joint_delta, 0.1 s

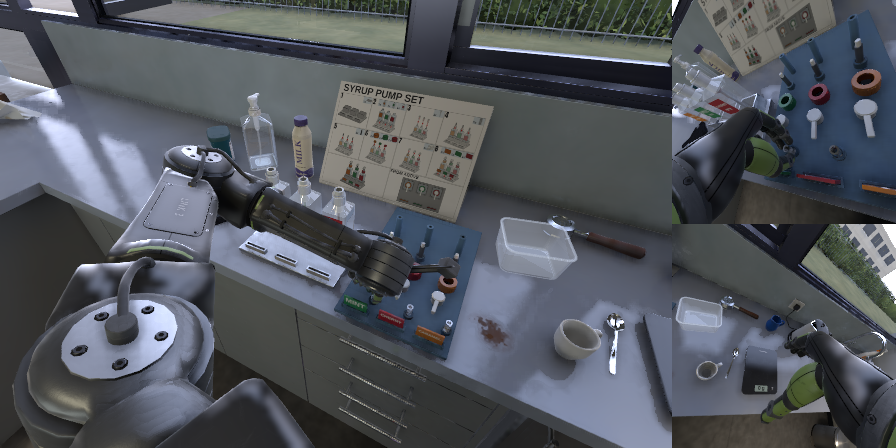R joints 98 23 -61 80 -120 100 -133, 585 -108 372, 0 0 -100, 100 0 0, 96, tips 15 -12 123, 21 106 124, 4 106 125, -13 107 122, -28 104 102. L joints 74 63 -99 125 38 -93 118, 412 319 40, 0 1 -100, -64 -77 0, 12, tips 15 -34 124, 24 -60 125, 6 -61 125, -10 -41 66, -21 -39 60. Torso joints 452. Base. Head 48 41. Camera 80 64 580, 50 56 -66, 74 -67 0

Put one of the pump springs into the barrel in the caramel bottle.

L497499499499496502503492t500496500i500505500m500504500r500500500l500500500 B500500500
